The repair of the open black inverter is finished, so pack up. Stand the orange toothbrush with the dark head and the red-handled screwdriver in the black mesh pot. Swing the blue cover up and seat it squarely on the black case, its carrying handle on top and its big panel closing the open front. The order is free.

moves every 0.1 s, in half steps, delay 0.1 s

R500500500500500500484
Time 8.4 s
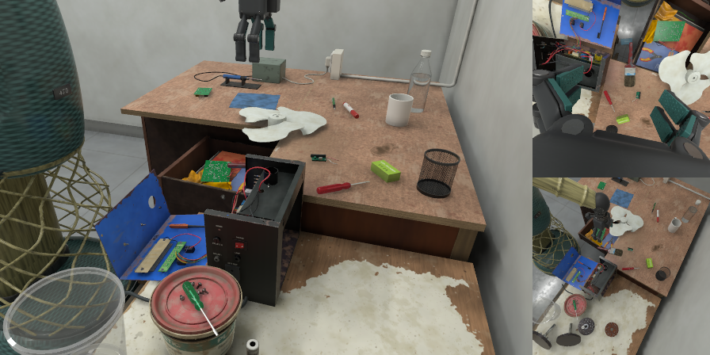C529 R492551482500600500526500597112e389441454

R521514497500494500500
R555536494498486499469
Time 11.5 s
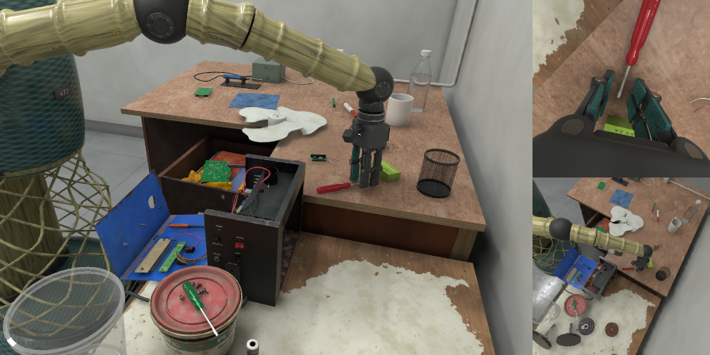C529 R562623473503600492465508593033e449526457

hold
R500500500500500500467
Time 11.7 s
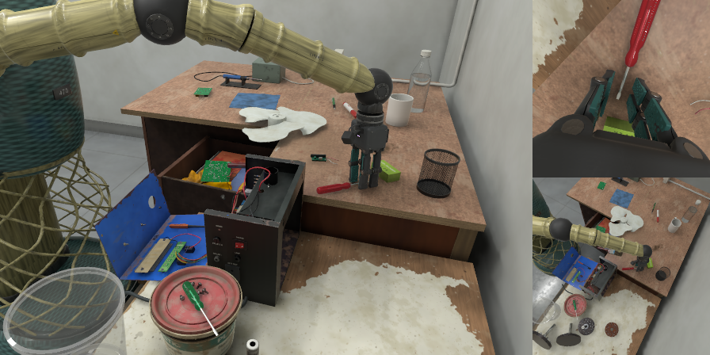C529 R562624473503600492465508593033e450526457

hold
hold
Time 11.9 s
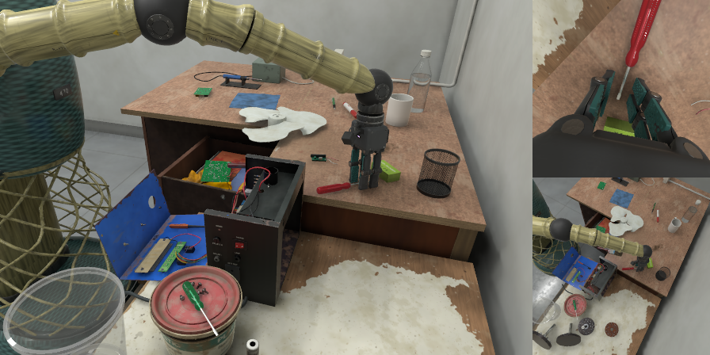C529 R562624473503600492465508593031e450527457

hold
hold
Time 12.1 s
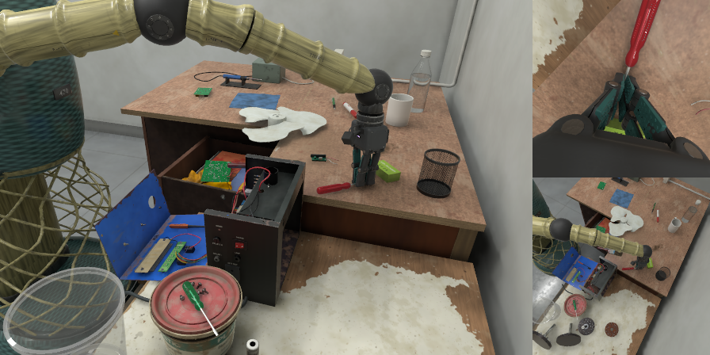C529 R562624473503600492465508593004e450527457

hold
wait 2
R497456503
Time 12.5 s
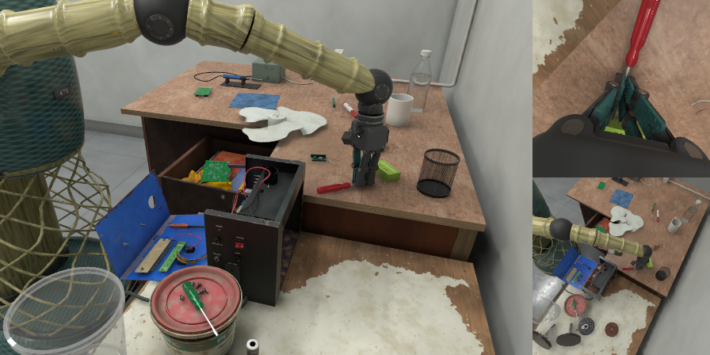C529 R562624473503600492465508593004e450527457

R496414507
R498392508
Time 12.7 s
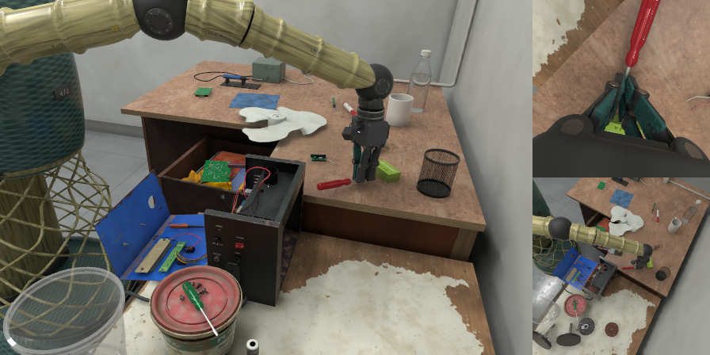C529 R562618473503600492465509593004e449524457

R500396508501500498500
R509402504502502492500e483442494
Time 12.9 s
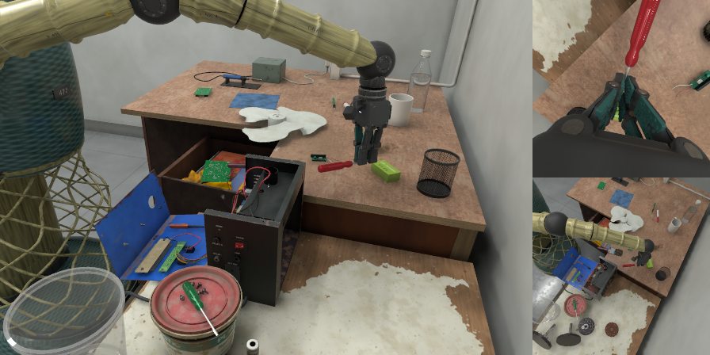C529 R562606474504600492465509593004e447517457

R518400503502504486500e480444489
R527400501504504478500e478440490
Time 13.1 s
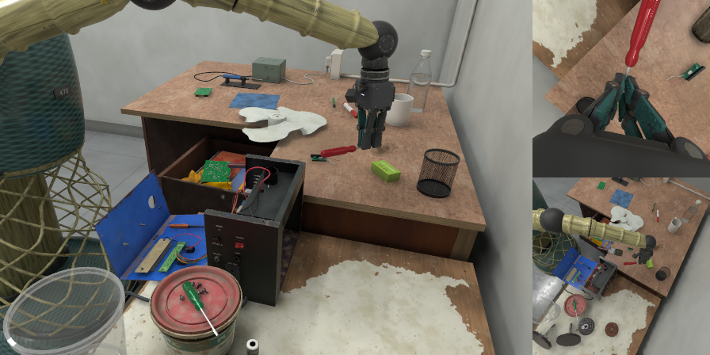C529 R563596475508599493467509594004e445510457

R535404501505504472500
R537404499506506469500
